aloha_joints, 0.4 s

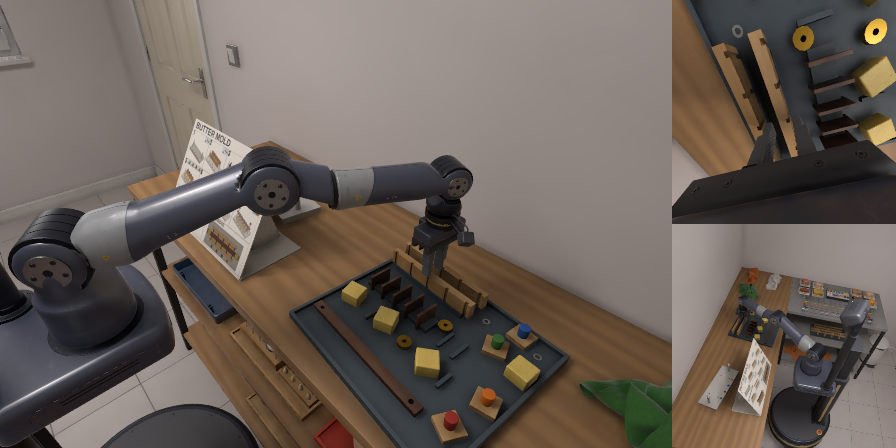R joints 30 81 10 0 89 -114, 660 -343 81, 0 0 -100, -99 11 0, 27. Torso joints 575. Base. Camera 64 -682 649, 55 61 -57, 74 -67 0
[0.519, 1.407, 0.174, 0.000, 1.559, -1.982, 0.24, 0.575, 0.000, 0.000, 0.000]

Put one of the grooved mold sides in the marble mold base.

[0.519, 1.430, 0.199, 0.000, 1.510, -1.982, 0.24, 0.575, 0.000, 0.000, 0.000]
